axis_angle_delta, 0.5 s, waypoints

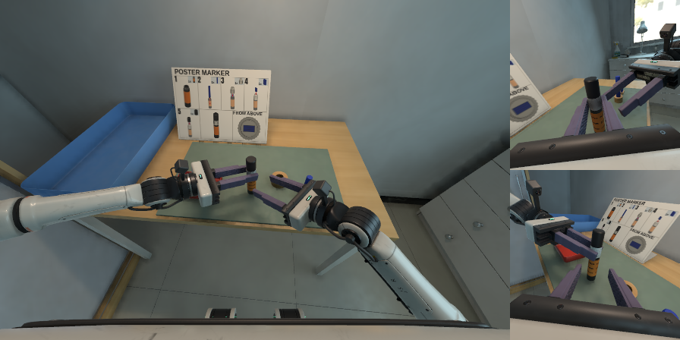R 453 -32 856, 65 67 -37, 72 -70 0, 65. L 489 12 878, 41 -89 -20, -91 -42 1, 30. Base. Head 0 49. Camera 148 0 1278, 66 0 -75, 0 -100 0

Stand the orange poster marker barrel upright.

right position: 0.0 0.0 0.0
left position: 0.1 0.0 -0.2; rotation: -0.06 -0.97 -0.24 0.1; gripper: 0.0
base: 0.0 0.0 0.0
